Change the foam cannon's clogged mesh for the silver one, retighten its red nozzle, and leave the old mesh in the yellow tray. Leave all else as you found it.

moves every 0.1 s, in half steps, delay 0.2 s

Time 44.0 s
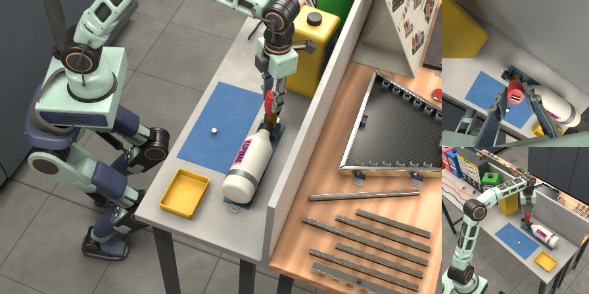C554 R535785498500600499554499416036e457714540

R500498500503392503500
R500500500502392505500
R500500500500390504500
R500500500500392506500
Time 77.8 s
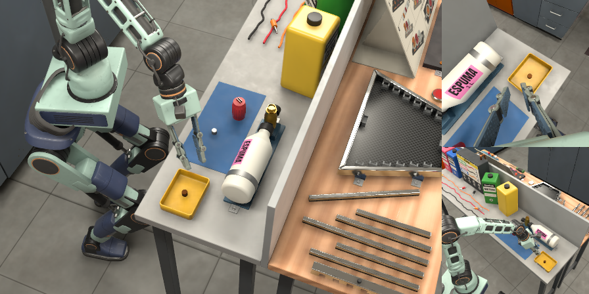C554 R485802467524589461415500448031e410698542

R536508594501476498500
R536516594501476498500
R534522584501480498500e499502514
R525528557500484500500
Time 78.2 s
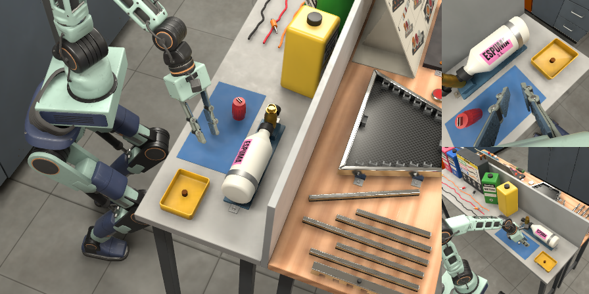C554 R493803488531588465426500433031e405697549

R511528528500490500500
R505518510
R503506503
hold
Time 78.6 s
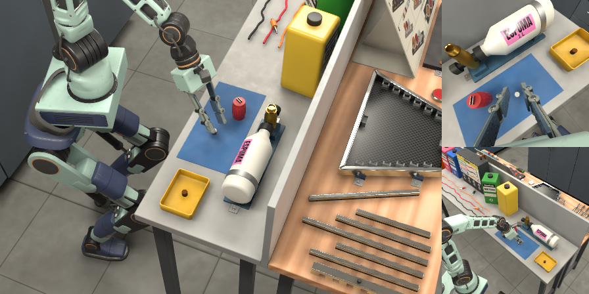C554 R497809499534588468433499426031e406698550

hold
hold
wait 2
R496512500
R493522502
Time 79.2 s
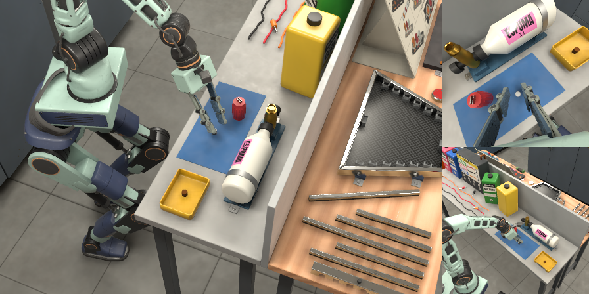C554 R497809499535588468433500426031e406697549

R495526502
R497520501
R499512502
R499504502
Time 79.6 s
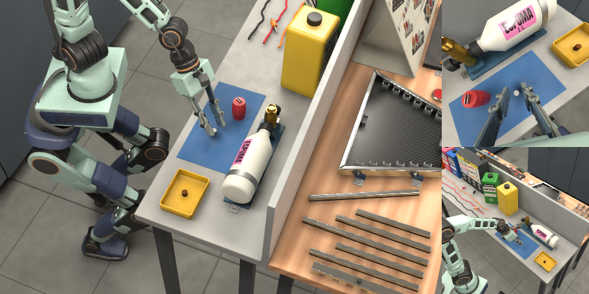C554 R496813499535588468433500426031e408698548

hold
hold
R500500500500500500469
hold
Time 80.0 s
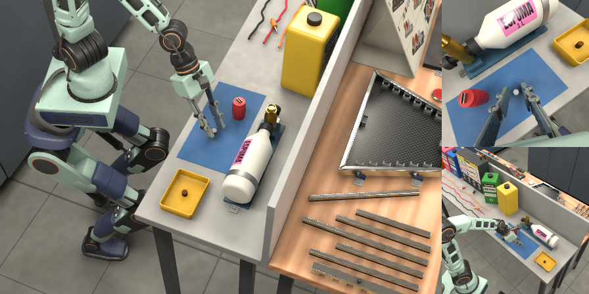C554 R496814499535588468433500426031e408698548

hold
hold
hold
hold
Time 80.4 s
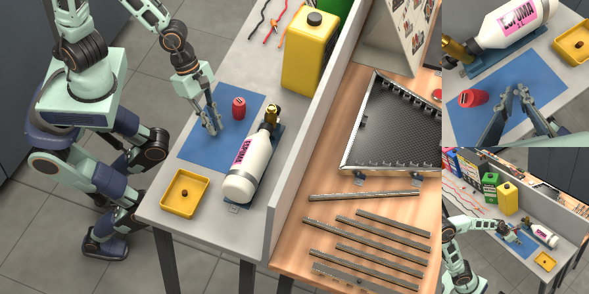C554 R496814499535588468433500426014e408698548

hold
hold
R503482499
R507462498500498500500
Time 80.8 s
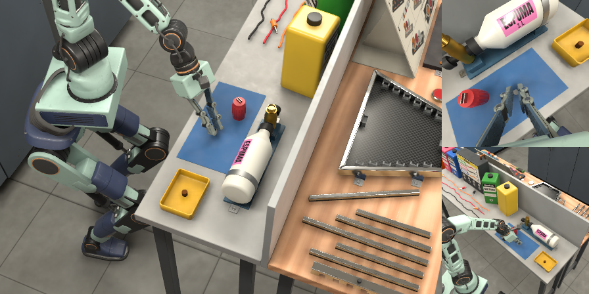C554 R496814499535588468433500426013e408698548

R523442501500496500500
R546430499500494500500
R561430498500494500500
R570432497500494500500
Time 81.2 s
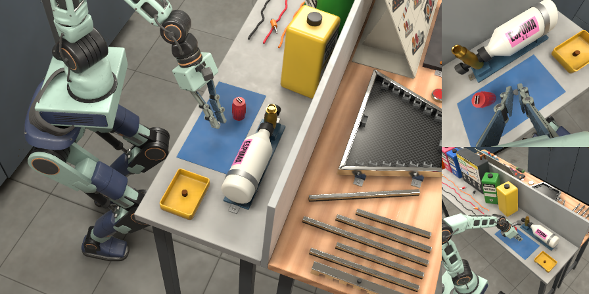C554 R500805499535588469434500425013e406697550

R575436500500494500500
R577442500501494498500
R581444497499494497500
R581450497498492499500
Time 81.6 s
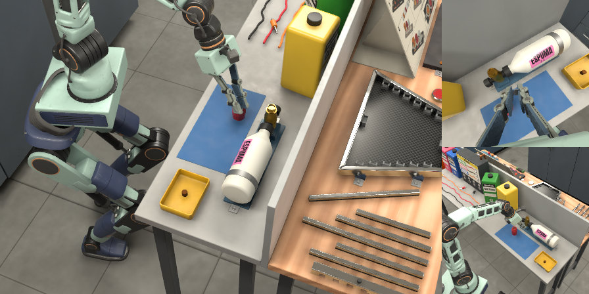C554 R516790499536589471438500422013e411698546

R570470497
R556490499501496498500
R532510500
R508520501499498497500
